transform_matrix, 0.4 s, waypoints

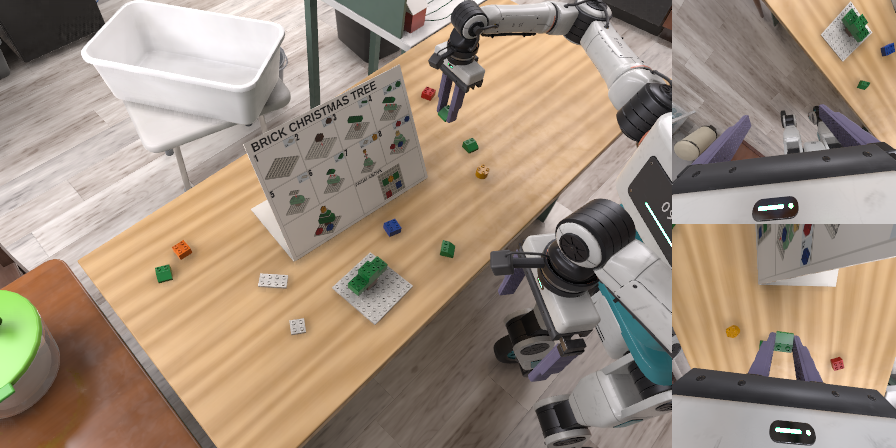R 337 -519 126, 0 -1 -100, 39 -92 1, 31. L 420 131 289, 0 0 -100, 0 -100 0, 128. Base. Camera 738 400 1001, -7 -57 -82, -99 13 0
right matrix: 0.923 0.385 0.000 0.337 0.385 -0.923 -0.009 -0.519 -0.004 0.008 -1.000 0.126; gripper: 0.031
left matrix: 1.000 0.001 0.000 0.420 0.001 -1.000 0.000 0.131 0.000 0.000 -1.000 0.289; gripper: 0.128
base: 0.000 0.000 0.000

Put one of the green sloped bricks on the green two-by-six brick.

right matrix: 0.886 0.465 -0.001 0.406 0.465 -0.886 -0.001 -0.383 -0.001 0.000 -1.000 0.133; gripper: 0.000
left matrix: 1.000 0.001 0.000 0.420 0.001 -1.000 -0.001 0.132 0.000 0.001 -1.000 0.289
